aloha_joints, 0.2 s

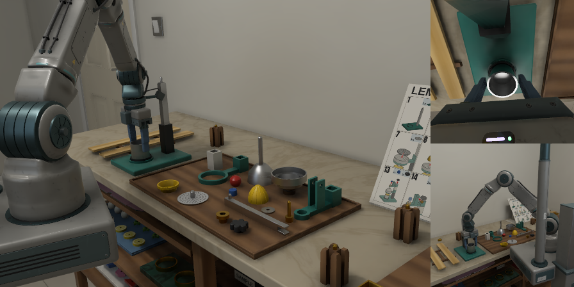R joints -51 40 9 100 -9 41 49, 344 444 66, 0 0 -100, 27 -96 0, 68. Torso joints 575. Camera 77 -929 486, 34 89 -30, 93 -37 -6
[-0.892, 0.702, 0.150, 1.745, -0.154, 0.707, 0.847, 0.62, 0.575]

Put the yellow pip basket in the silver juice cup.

[-0.882, 0.658, 0.157, 1.751, -0.146, 0.744, 0.837, 0.62, 0.576]
